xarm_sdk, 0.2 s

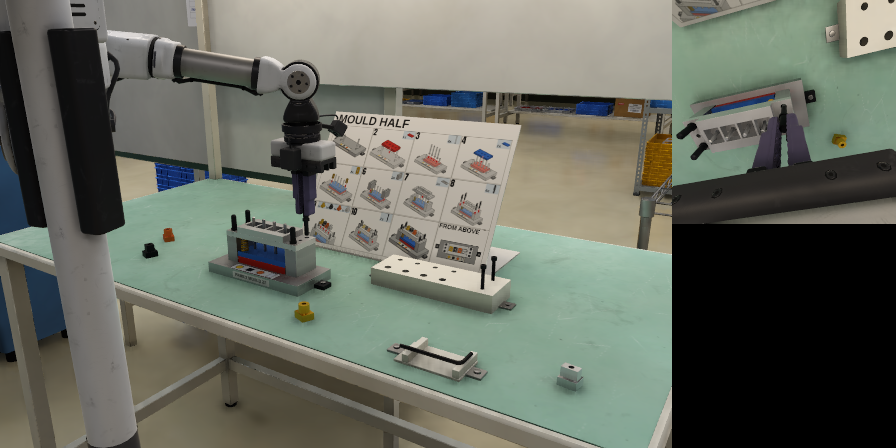R 687 -82 138, 0 0 -100, -18 -98 0, 9. Base. Camera -283 -599 452, 86 41 -30, 42 -91 -2
arm.set_servo_cartesian([687.2, -81.6, 137.5, 179.9, -0.3, -10.5])
arm.set_gripper_position(67)
base.move(0.0, 0.0, 0.0)

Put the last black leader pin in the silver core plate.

arm.set_servo_cartesian([687.0, -81.6, 134.1, 179.9, -0.3, -10.5])
arm.set_gripper_position(0)
